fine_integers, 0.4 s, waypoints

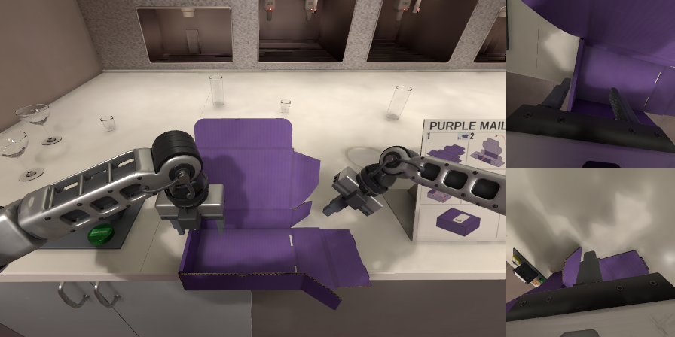R 537 -207 43, 14 51 -85, -41 -75 -51, 0. L 433 102 111, 17 0 -99, 0 -100 0, 72. Base. Head -1 38. Camera 126 -1 510, 79 -1 -62, -2 -100 0
53725,-20692,4346,-25211,5939,-240,0,43342,10152,11132,31271,-14,2640,7193,0,0,0,-158,6665

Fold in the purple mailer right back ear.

59784,-17667,3713,-24218,6677,157,0,44536,4992,5046,31431,-17,203,7593,0,-3,2,-164,6665
